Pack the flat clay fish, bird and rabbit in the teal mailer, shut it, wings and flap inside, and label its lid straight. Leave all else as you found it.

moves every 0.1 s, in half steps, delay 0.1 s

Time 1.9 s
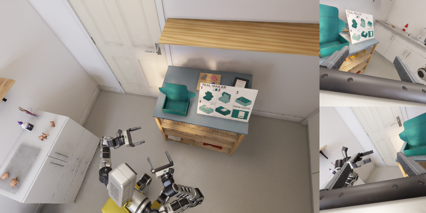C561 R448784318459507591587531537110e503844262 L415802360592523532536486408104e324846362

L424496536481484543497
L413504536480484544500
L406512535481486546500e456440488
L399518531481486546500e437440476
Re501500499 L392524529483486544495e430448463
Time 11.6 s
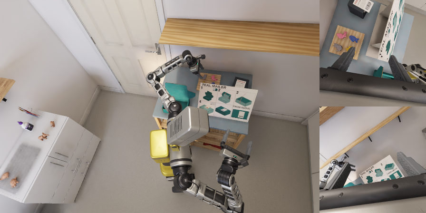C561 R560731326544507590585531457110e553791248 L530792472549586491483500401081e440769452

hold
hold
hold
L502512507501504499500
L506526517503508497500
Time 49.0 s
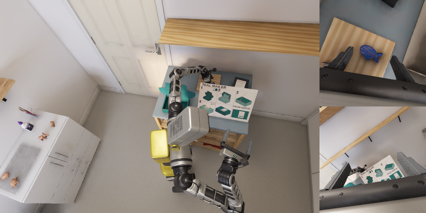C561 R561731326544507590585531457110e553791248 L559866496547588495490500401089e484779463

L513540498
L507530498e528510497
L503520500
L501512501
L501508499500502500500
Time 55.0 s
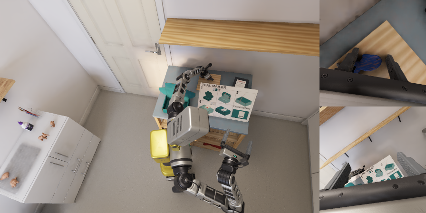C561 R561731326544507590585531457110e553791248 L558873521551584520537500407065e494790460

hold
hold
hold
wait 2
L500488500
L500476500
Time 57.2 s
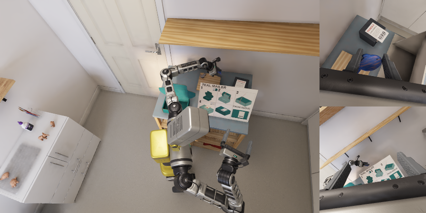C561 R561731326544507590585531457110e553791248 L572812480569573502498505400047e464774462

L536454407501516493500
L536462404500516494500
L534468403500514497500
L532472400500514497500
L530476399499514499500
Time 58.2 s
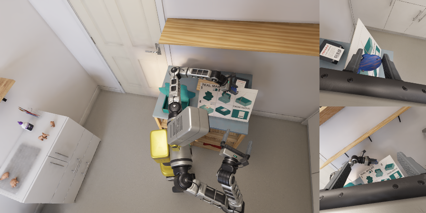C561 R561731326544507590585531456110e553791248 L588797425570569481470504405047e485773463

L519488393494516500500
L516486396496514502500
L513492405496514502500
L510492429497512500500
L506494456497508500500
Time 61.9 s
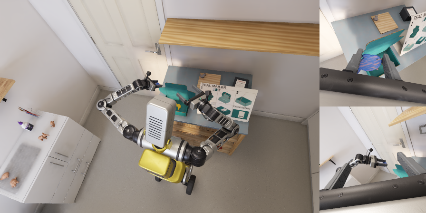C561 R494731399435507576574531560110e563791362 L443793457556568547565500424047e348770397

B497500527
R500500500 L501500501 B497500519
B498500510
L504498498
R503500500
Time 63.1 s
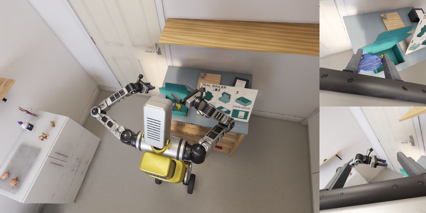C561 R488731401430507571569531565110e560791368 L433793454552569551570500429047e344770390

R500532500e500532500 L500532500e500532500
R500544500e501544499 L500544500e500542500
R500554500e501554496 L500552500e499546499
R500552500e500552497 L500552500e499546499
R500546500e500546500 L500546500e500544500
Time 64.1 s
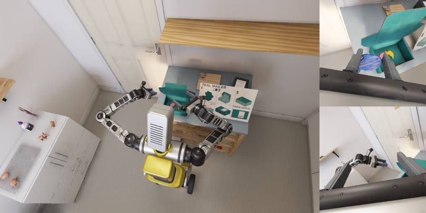C561 R488754400430507571569531565110e560815367 L433816454552568551570500429047e343793390

R500542500e500540500 L500542500e500544500
R500536500e500536503 L500538500e500540500
R500528500e499528507 L500528500e501538501
R500516500 L500514500
R500504500
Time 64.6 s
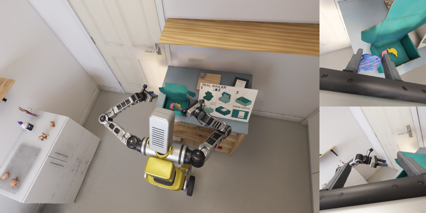C561 R488764401430507571569531565110e560824368 L433826454552569551570500429047e344803390

hold
hold
hold
L501502499
L513506498500506503500
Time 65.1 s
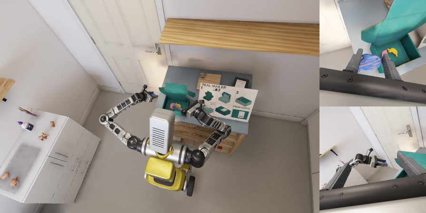C561 R488763400430507571569531565110e560824368 L433826454552569551570500429047e344802390

L530512495499516504500
L556522490496530510500
L580530485498540514500
L592536482496546516500
L593540481496548516500
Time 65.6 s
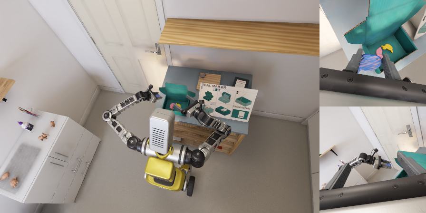C561 R488763400430507571569531565110e560824368 L445830452556573539554503416047e351802398

L594538482496548516500
L594538482496548516500
L593538481496550516500
L590538481496550516500
L589536482496546516500e611502531
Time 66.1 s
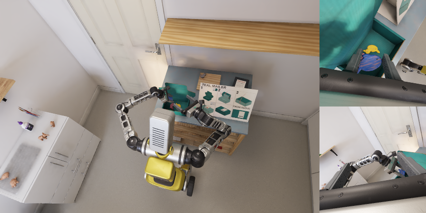C561 R488764401430507571569531565110e560824368 L471841447555583508510504401047e375805413

L582532484498542514500
L559524487499532510500
L535516492499520507500
L516506498500510503500
L506502500
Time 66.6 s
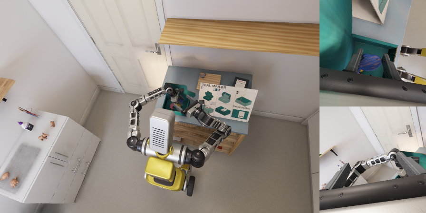C561 R488764401430507571569531565110e560824368 L490849443544589488474499403047e401806419

hold
hold
L506510500502500504500
L511524497503500511500
L517546494505500515500
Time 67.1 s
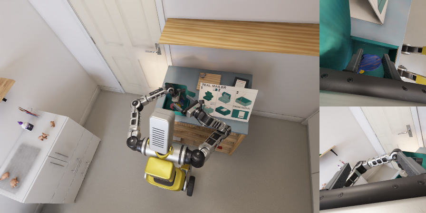C561 R488764401430507571569531565110e560824368 L491852443541591489474500403047e403806419

L520564494505500515500
L513574498504500510500
L503574500
L499566499
L500552500
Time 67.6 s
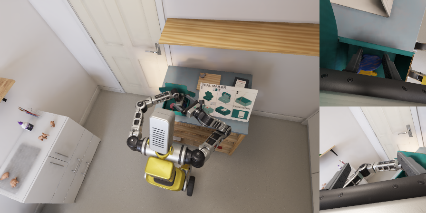C561 R488764401430507571569531565110e560824368 L494870442534594491474500403047e409813418

L500532500
L500518500500500500511
hold
L500502500
hold
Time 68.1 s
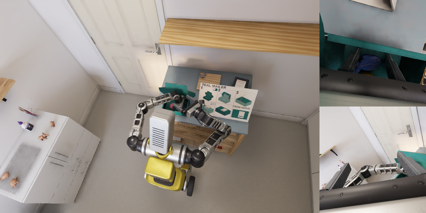C561 R488764400430507571569531565110e560824368 L494875442534594491474501404058e410815418

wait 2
R509504511497496497500 L500486500
R520510522493490493493 L499470501
R538520542487480488500 L496446502
R552530558483472483489 L494426500
R562536565480468481500e496492507 L492412500499500501500
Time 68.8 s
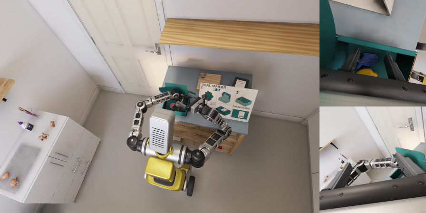C561 R496768409422519559562531572098e560825366 L493864442534594492474501403058e408810418

R567540564480466475493e493474516 L484410499
R566544558481464471500e492458520 L466414495500500503500
R565546551481466468492e502438513 L445420491500500506496
R562550545484466465500e511422503 L433426489502500507500
R560552541485468464492e507416501 L426432488503502508500
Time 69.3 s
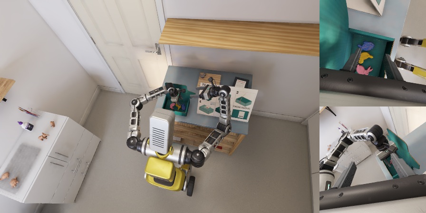C561 R514780424417550525544531584083e560812370 L482841441530595492474500403054e399798418

R553556537488472464500 L422436489502502510497
R542558534492474462491e481428515 L419438495502502510494
R532564533493474458500e479422508 L417444506503502508500
R526564533498476456489e472426509 L414450518504500507495
R508572538500480453500e464448515 L419462539504500507500
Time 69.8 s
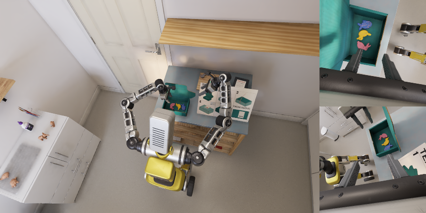C561 R525796433437578500531525592055e555792373 L459825441523597495473502404043e383790414

R493580545505482452491e458468521 L429476560503500506496
R476582554509486453500e454486528 L447490579502500504500
R460578559510492457493 L463500591500498503500
R449570559513496466500 L477508594499498504500
R449558556514498474500 L485512588
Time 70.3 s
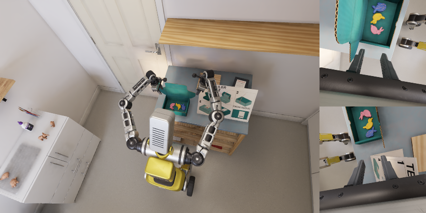C561 R517817448473596501526506596039e542789380 L446822462520598496474501404039e387789415

R461540543511498483500 L493510565
R474526527507500490500 L497506541501498501497
R488512513 L500502520
R496502504501500499497 L502502507
hold
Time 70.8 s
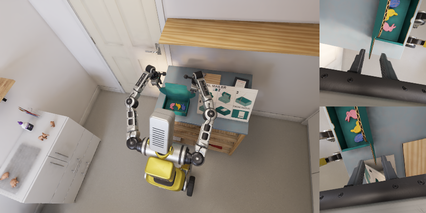C561 R510823455482598506526499597036e535790383 L445823472519598496474501403036e396789416

hold
hold
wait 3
L501500501
hold
hold
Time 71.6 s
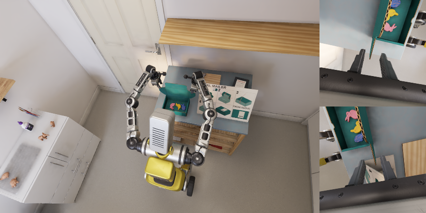C561 R510823455482598506526498597036e535790383 L445823472519598496475501403036e397789416

hold
R499506501 L501504501
R499514501500500500495 L501512501500500500494
R494524503 L503524500499502501500
R493530504499500501490 L503530500497502500496
R493534504497500500500 L506534500
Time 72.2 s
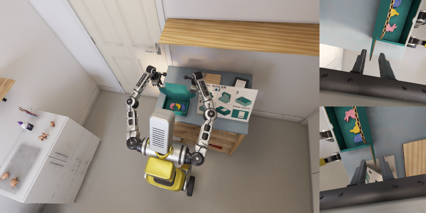C561 R510827455482598506526498597025e535792384 L445827472518598496474500404025e397791417

R493534504 L506534500
R494526503 L503524500
R499516501 L503516500
R500506500499500501500
hold
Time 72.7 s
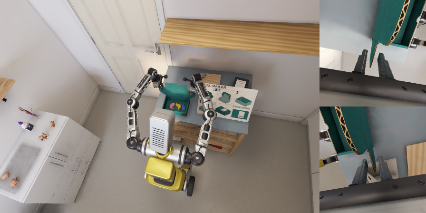C561 R508834456482598505526500597026e535795385 L446834472519598495474500404025e396794417

hold
R500500500500500500475 L500500500500500500475
hold
L500500500
hold
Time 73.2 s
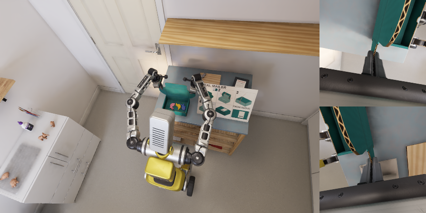C561 R508834456481598505526500597002e534795385 L446834472519598495474500404002e396794417

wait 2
R499500499500504500500 L500500497500496500500
R500500497500510500500 L500500497500488500500
R497500494500520500500 L500500494500478500500
R496498493501530499500 L500500492500470500500
R494498492501536499500 L498500490500466500500e477488498
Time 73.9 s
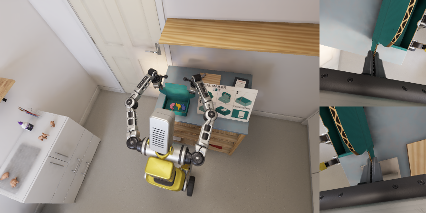C561 R508834455482598507537500593002e538796383 L446834472519598497486500401002e392794417

R494500492500536500500 L500498489499464501500e479488493
R494500492500536500500 L503500489499464501500
R494500492499538499500 L503500489500464500500
R493498493500538500500 L503500489500462500500
R493500493500536500500 L504500490500462500500
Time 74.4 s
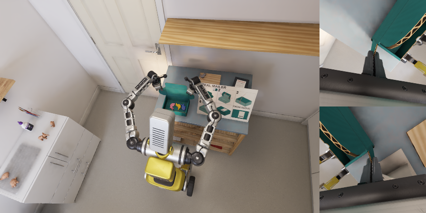C561 R507834453486598513566500575002e543796381 L446834469519598504519500402002e386792415

R491498495500536500500 L504498490499462501500
R491498495499538499500 L504498493499464501500
R490500496499538499500 L505500491500464500500
R489500495500536500500 L505500491500462500500
R489500495500536500500 L505500491500462500500
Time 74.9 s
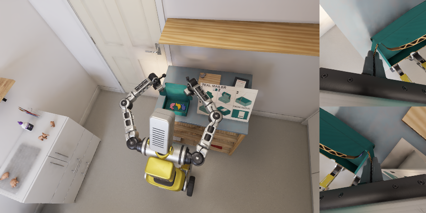C561 R505834451491598517588500547002e544795380 L447834466516598510552500415002e384791415

R490500496500536500500 L508500491500464500500
R490500499500536500500 L507500493500464500500
R490500499500538500500 L507500493500464500500
R489500497501538499500 L508500491500464500500
R490500496501536499500 L508500491501464499500
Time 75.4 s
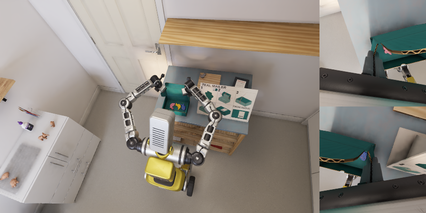C561 R502834450497598519599500514002e542793381 L449834464512598515578500438002e384790414

R489502495506534500500 L508502488506464497500
R487504490510534498500 L507502487510464496500
R486504486516532498500 L505504483513468493500
R487508485518530498500 L504506482517470491500
R488510483524526498500 L502510477521474490500
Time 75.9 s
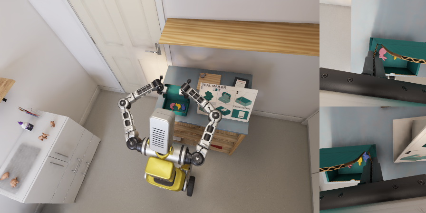C561 R499835448506596528598499482002e544792380 L451835461509596527594501466002e381788413

R488512480528522497500 L501512476525478488500
R488514478531520496500 L499514475527480487500
R488516478530518498500 L499516475527482487500
R488520478531518499500 L498520476527482487500
R488524478531518499500 L498524476526482484500
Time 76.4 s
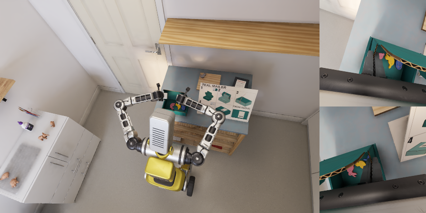C561 R496838442516584552593505463002e549793377 L451838454512584553599495485002e373790410

R490532476533514501500 L498530473528486482500e483516498
R489538473533508501500 L497536472528492482500
R492544473530502501500 L495544473525498485500
R492548476525498499500 L495546476522502488500
R494542483518498498500 L497540483517502491500
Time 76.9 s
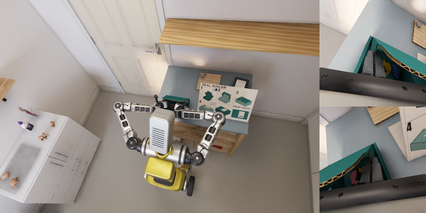C561 R493846436522562575590517459002e549799378 L450846447518562576598483490002e369798410

R497530489510498501500 L498530490508502494500
R498520496501498501500 L498518496501502499500
Re501498499
Le499494499
hold
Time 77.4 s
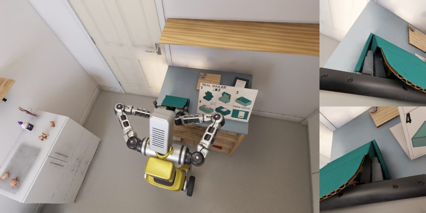C561 R492850434523554581590519462002e548801379 L449850445521554582597481488002e369802411

hold
L500506500494500500516
hold
hold
hold
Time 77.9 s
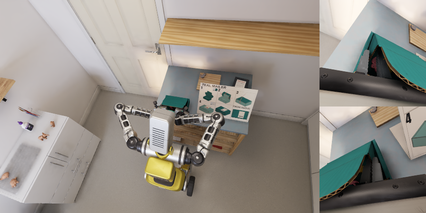C561 R492850434523554581590519462002e548801379 L449851445521555581597481488018e369801411

L501500501500502500500
L497494494500504503500
L491488483502506507500
L481476471502514513500
R500508500 L471470467500522514504
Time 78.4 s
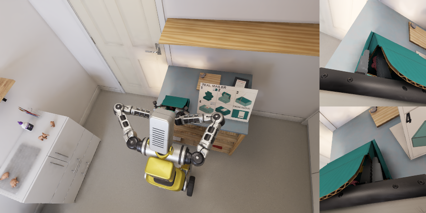C561 R492850434522554581590520462002e549801378 L448849442522556580598484484018e365799408

L457478493492532506500
L448492522483542498518
L459494541481544491500
L480494547483542489500e453496445
L496492551484538490522
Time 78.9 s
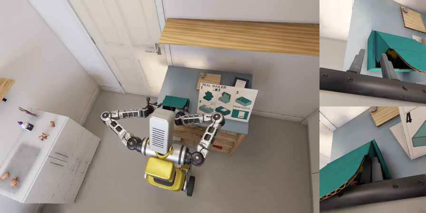C561 R492850434522554581590520462002e549801378 L438845444543563564589483457037e345799391

L503492552486534492500
L510494551486534492500e517500522
L515496551486534492518e522522532
L527498547484540490500e539534549
L539500540481546491512e558536561
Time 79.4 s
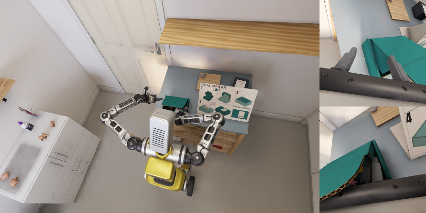C561 R492850434522554581590520462002e549801379 L439843459567566533566467433077e349801396

L557502527481550488500e575530566
L570506511480550486507
L578510500481546488500
L576516493484540490500
L562522487491526495500
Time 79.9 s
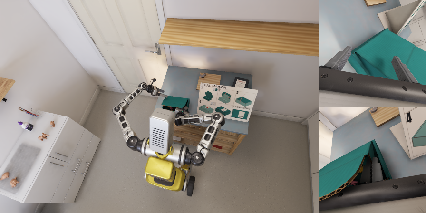C561 R492850434522554581590520462002e549801378 L457845463579559487526447419096e374809413

L544526486497512497496
L527522489
R500508500496500502516 L517514494
L507508498
R501504501 L501504499500500500500
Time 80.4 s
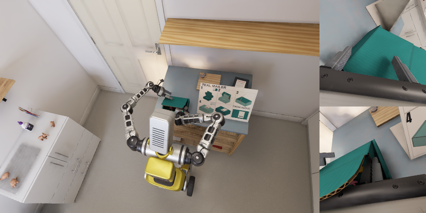C561 R492851434522555581590520462018e549801379 L466850461579557479518445419093e379812415

hold
hold
hold
L499500501
R501498499499500499500
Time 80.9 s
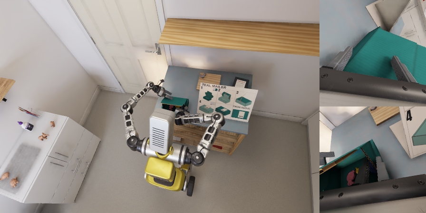C561 R492851434522556580590520462018e549801378 L466850460579557479518445419092e379812415

R500494492497498497500
R497486480498494493500
R491474463495490487500
R481460454491486483493
R455448457487482485500
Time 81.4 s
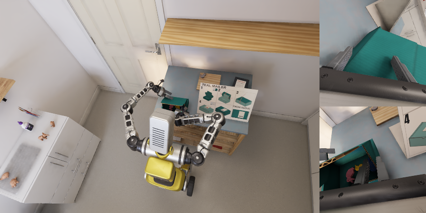C561 R491848429521556580593514465018e549798378 L466850461579557479518445419092e379812415

R433440466483480489497
R420436474476480499500
R417434479470482508494
R422432495476486505500
R424434510484492499500e437456511
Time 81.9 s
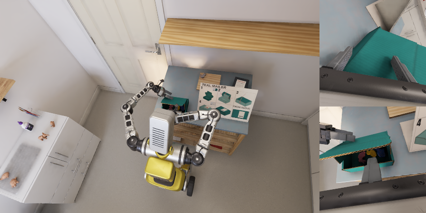C561 R474831420511570571598504481000e540787381 L466850461579557479518445419092e379812415

R427452524493498496500
R433474530497500494500
R452496524
R472510515
R489510509
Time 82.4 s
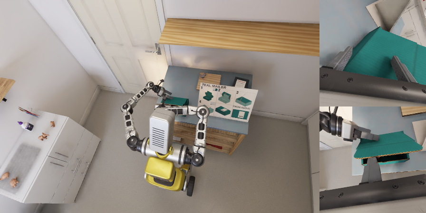C561 R455821426511575565599499484000e521781384 L466850461579557479518445419092e379812415

hold
hold
hold
R499502510503496500500 L496504499489490503507
R499502518503494500500 L493508496479480505504
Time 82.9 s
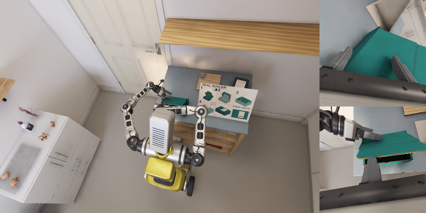C561 R454822427510574566599500485000e521781384 L466850460579557479521442421100e379812415

R502506518 L496512502478480506500
R502512513 L502516507480484506495
R500518500 L504518510482488505500
R497524489 L503518508483488503500
R495534485 L502516504489492503500
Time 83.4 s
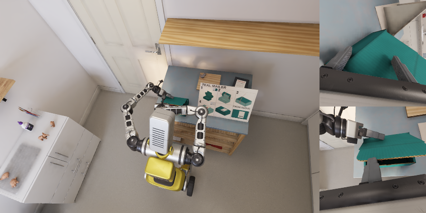C561 R454826428509574567599500487000e521783385 L466854462580557481535430437094e380813415

R497538483
R497544486 L500506497499502501500
R498550490 L500504497500502500500
R500556494 L500506497501502499500
R501558501 L500506494501504499497
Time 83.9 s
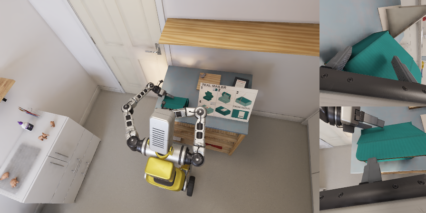C561 R453836423509574567599500487000e519788387 L466854463580557482535431437095e380813415

R503558511 L500506492503506500500
R505556518 L498506490503506500500
R506550520 L500506492503506500500
R508544524 L500506492501506499500
R508538527 L500506492504506498500
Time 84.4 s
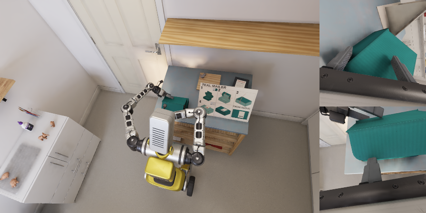C561 R454849426509574567599500487000e519795388 L465855462580557481531434432092e379814415

R508530527 L498504493504506498497
R508522524 L498504493504506498500
R508516524 L497506494507506498496
R506512520 L497506494508506500500
R505510515 L497508494510508498496
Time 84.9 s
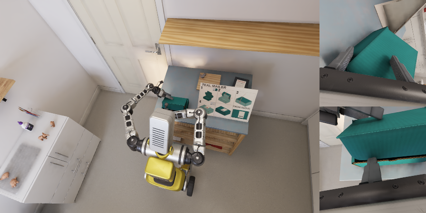C561 R455855432509574567599500487000e520798389 L465855461580557481527438427087e378814414

L494510494514512497500
L494510494520516497497
L494510494523518497500
R499496499 L493512493523518497496
R497492489 L493514493524518495500
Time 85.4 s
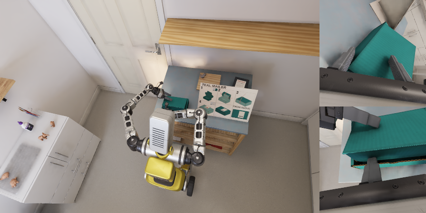C561 R455856432509574566599500487000e520799389 L463857460580557481515450415077e377816413

R495488479 L493516496524518495496
R494484469 L491516497527520495500
R489482459 L493514496527520495500
R488480458e490480499 L493510496525518497500
R491480461 L493510499523514497500
